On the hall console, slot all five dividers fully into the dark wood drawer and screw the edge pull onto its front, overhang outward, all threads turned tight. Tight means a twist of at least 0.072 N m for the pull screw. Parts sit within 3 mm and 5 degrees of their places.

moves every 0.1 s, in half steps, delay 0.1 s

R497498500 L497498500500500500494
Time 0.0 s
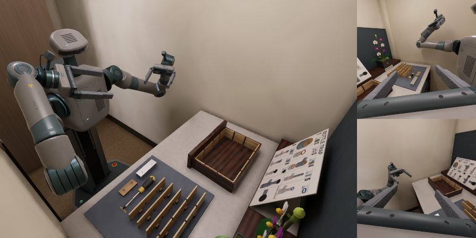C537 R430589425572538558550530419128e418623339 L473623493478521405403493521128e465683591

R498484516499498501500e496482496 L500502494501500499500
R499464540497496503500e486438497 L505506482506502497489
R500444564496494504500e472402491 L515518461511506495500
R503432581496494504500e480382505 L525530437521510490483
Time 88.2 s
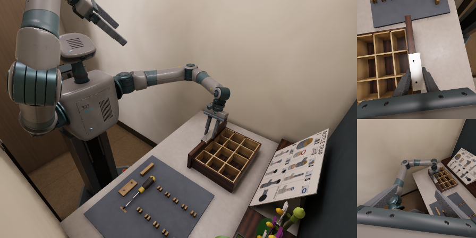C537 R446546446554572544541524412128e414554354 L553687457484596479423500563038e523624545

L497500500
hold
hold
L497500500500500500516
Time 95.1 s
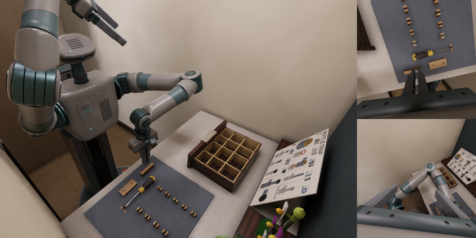C537 R446545446554572544541524412128e414554355 L469680401500600500436499423008e521602467

L632462590501412499500e529480650
L634480593501410499500e522492646
L637492593501408499500e516502643
L637496593501408499500e509510636
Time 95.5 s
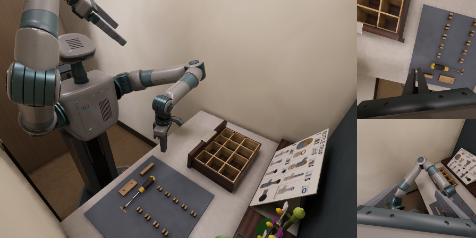C537 R446545446554572544541524412128e414554355 L491673415500600500480500402008e527598492

L639498591501408499500e504514627
L637498593501408499500e497512617
L637498593501408499500
L637498593501408499500
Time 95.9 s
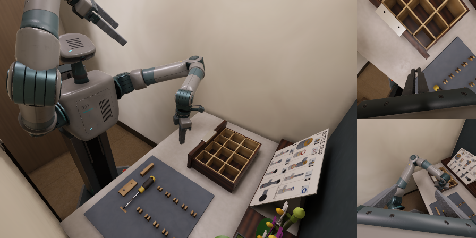C537 R446545446554572544541524412128e414554355 L514673430499600500531500405008e527600514

L637498593501408499500
L639498591501408499500
L634498590501410499500
L627500585500412497500
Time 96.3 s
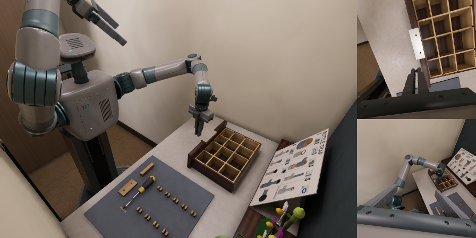C537 R446546446554572544541524412128e414554355 L536672445499600500574501433008e526603529

L606508572500426497500e492510535
L581518555501442499500
L550528535501464499500
L525534517
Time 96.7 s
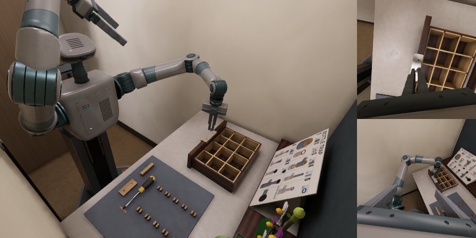C537 R446545446554572544541524412128e414554354 L555674458499600499596501471008e524605537

L508526506
L501514501
hold
hold
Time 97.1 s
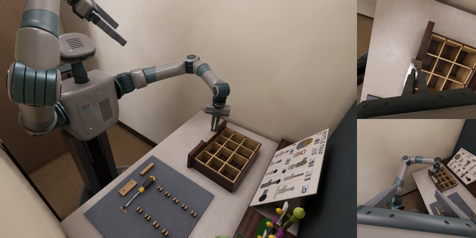C537 R446546446554572544541524412128e414554354 L559679460500600500598500479008e524607538

hold
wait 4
L494496497
hold
hold
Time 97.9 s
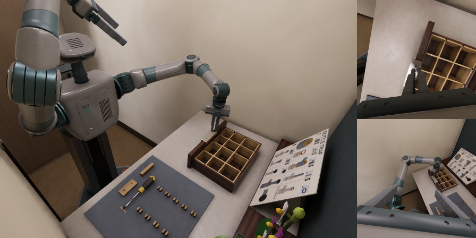C537 R446545446554572544541524412128e414554354 L559679460500600500598500479008e524607538

hold
hold
L499498501
L497500506
L498500510
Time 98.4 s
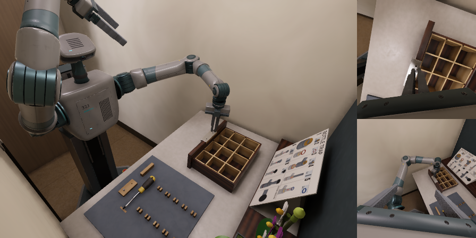C537 R446546446554572544541524412128e414554354 L558679460500600500598500479008e524607538

L498502513
L498502513
L498504510
L499504504
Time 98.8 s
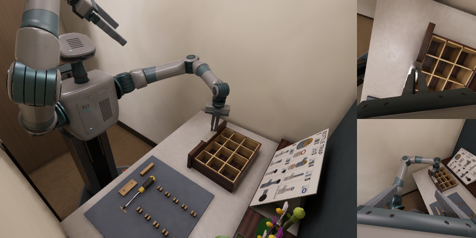C537 R446545446554572544541524412128e414554354 L559679462500600500598500479008e524607539

L499506501
L497506500
L497506500
L496504499
